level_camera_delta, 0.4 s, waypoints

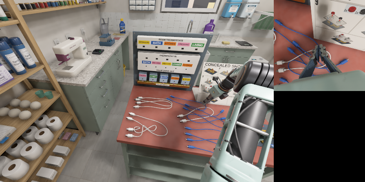R 487 593 580, -10 96 27, 94 1 34, 2. Base. Camera 637, 0 64 77, 100 0 0

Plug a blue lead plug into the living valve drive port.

R551505490501510499498 B500500500
